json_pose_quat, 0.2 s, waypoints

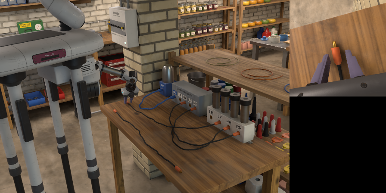R 695 293 21, 8 42 -90, 97 -25 -2, 33. Base. Camera -484 -1316 858, 59 71 -38, 75 -66 -6
{"arm": {"position": [0.695, 0.293, 0.021], "rotation": [0.144, -0.771, -0.597, -0.166], "gripper": 0.033}, "base": [0.000, 0.000, 0.000]}

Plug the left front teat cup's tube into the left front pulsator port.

{"arm": {"position": [0.695, 0.296, 0.015], "rotation": [0.144, -0.772, -0.597, -0.167]}}
